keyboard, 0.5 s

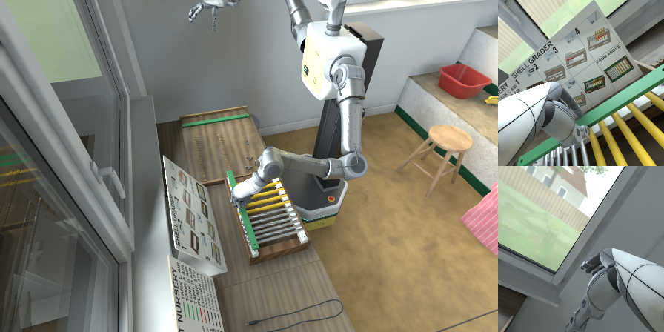R -230 608 1558, -41 90 -12, -90 -43 -11, 104, tips 9 -10 133, 25 112 135, 7 113 135, -11 113 131. L -24 974 705, -2 100 -2, 94 3 33, 6, tips 16 -36 133, 18 -70 135, 7 -49 67, -12 -47 60. Base. Camera 1101, 0 73 69, 100 0 0

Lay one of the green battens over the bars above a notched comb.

L> f6 x6
